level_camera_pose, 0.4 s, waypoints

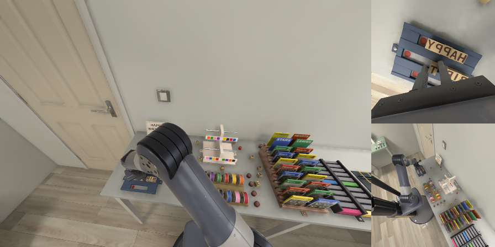R -251 687 337, -9 99 15, 84 0 54, 26. Base. Camera 729, 0 65 76, 100 0 0
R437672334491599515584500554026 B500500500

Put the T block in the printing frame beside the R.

R437674334491599515584499554001
